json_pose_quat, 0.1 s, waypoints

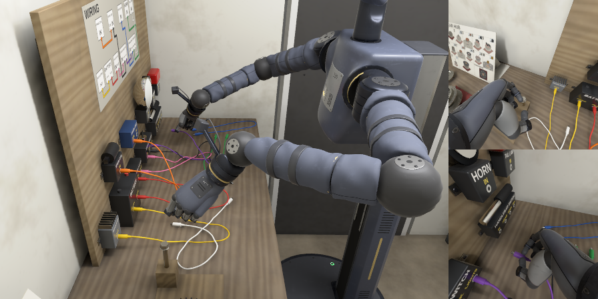R 637 -336 72, 51 18 -84, -1 -98 -22, 2, tips 18 34 107, 19 56 108, 7 45 63, -10 43 56, -22 42 51. L 521 339 231, 26 -47 -84, -69 -70 17, 10, tips 17 -29 106, 17 -65 108, 7 -43 74, -10 -40 66, -21 -39 59. Base. Camera 417 1005 781, 1 -86 -51, -100 -2 1
{"right": {"position": [0.637, -0.336, 0.072], "rotation": [0.105, -0.958, 0.035, -0.264], "gripper": 0.002, "thumb": [0.018, 0.034, 0.107], "index": [0.019, 0.056, 0.108], "middle": [0.007, 0.045, 0.063], "ring": [-0.010, 0.043, 0.056], "little": [-0.022, 0.042, 0.051]}, "left": {"position": [0.521, 0.339, 0.231], "rotation": [0.179, 0.897, -0.344, 0.213], "gripper": 0.010, "thumb": [0.017, -0.029, 0.106], "index": [0.017, -0.065, 0.108], "middle": [0.007, -0.043, 0.074], "ring": [-0.010, -0.040, 0.066], "little": [-0.021, -0.039, 0.059]}, "base": [0.000, 0.000, 0.000]}

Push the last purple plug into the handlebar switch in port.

{"right": {"position": [0.647, -0.372, 0.056], "rotation": [0.126, -0.956, 0.032, -0.263], "gripper": 0.000, "thumb": [0.019, 0.041, 0.103], "index": [0.021, 0.048, 0.103], "ring": [-0.010, 0.041, 0.057]}, "left": {"position": [0.520, 0.340, 0.231], "rotation": [0.179, 0.899, -0.338, 0.214], "gripper": 0.012, "index": [0.017, -0.066, 0.108], "ring": [-0.010, -0.040, 0.065]}, "base": [0.000, 0.000, 0.001]}
